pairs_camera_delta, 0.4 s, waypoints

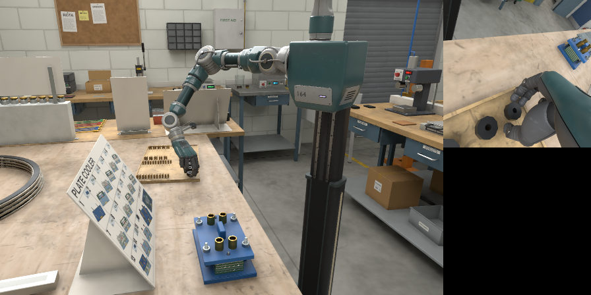R -134 102 1313, 0 95 30, 65 23 -72, 36, tips 15 21 125, 24 72 126, 6 72 125, -10 40 66, -21 39 60. Base. Camera 545, 0 -95 -32

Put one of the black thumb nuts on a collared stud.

position x=+0 y=+0 z=+0 grip=-13 thumb thumb_x=+0 thumb_y=+6 thumb_z=+0 index index_x=+0 index_y=-8 index_z=+0 middle middle_x=+0 middle_y=-7 middle_z=+0 ring ring_x=+0 ring_y=+0 ring_z=+0 little little_x=+0 little_y=+0 little_z=+0 | base forward=+0 left=+0 turn_left=+0.0
